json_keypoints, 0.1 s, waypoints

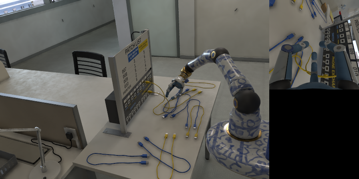R 516 -253 123, 34 83 -44, 88 -12 46, 34, tips 0 -25 146, 22 13 147, -22 13 146. Base. Camera 64 1072 938, 41 -78 -47, -91 -41 -12
{"arm": {"points": [475.6, -352.7, 175.6, 492.4, -249.8, 110.2, 540.2, -256.2, 134.9], "thumb": [0.0, -25.1, 146.4], "index": [21.6, 12.6, 146.6], "middle": [-21.5, 12.8, 146.4]}, "base": [0.0, 0.0, 0.000]}

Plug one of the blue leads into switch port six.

{"arm": {"points": [497.2, -324.6, 141.2, 481.9, -236.5, 56.7, 530.2, -224.0, 78.5], "thumb": [0.0, -25.6, 146.8], "index": [21.6, 12.1, 146.6], "middle": [-22.4, 12.8, 146.5]}, "base": [-0.3, 0.3, 0.001]}
